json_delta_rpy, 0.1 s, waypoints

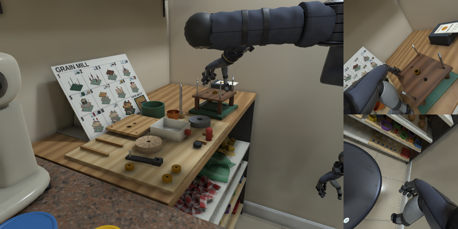R 96 -290 488, -37 0 -93, 93 0 -37, 60, tips 15 9 125, 21 84 126, 4 85 125, -12 85 122, -28 87 109. L 519 125 1046, 9 -1 -100, -100 -1 -9, 96, tips 15 12 123, 24 -105 124, 6 -106 126, -10 -41 66, -22 -40 59. Camera -155 956 1308, 71 -61 -35, -65 -76 -1

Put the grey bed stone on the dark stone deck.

{"right": {"position": {"x": 0.0, "y": -0.1, "z": -0.6}, "rotation": {"roll": 0.0, "pitch": 0.0, "yaw": 0.4}, "thumb": {"thumb_x": 0.1, "thumb_y": -0.3, "thumb_z": 0.0}, "index": {"index_x": 0.0, "index_y": -0.7, "index_z": -0.1}, "middle": {"middle_x": 0.0, "middle_y": -0.6, "middle_z": 0.0}, "ring": {"ring_x": 0.0, "ring_y": 0.5, "ring_z": 0.0}, "little": {"little_x": 0.1, "little_y": -0.1, "little_z": 0.0}}, "left": {"position": {"x": -13.2, "y": 49.5, "z": -16.2}, "rotation": {"roll": 0.5, "pitch": 1.5, "yaw": -5.5}, "thumb": {"thumb_x": 0.0, "thumb_y": 0.6, "thumb_z": 0.2}, "index": {"index_x": 0.5, "index_y": 0.4, "index_z": 0.1}, "middle": {"middle_x": 0.0, "middle_y": -0.5, "middle_z": 0.0}, "little": {"little_x": 0.0, "little_y": -0.1, "little_z": -0.2}}}
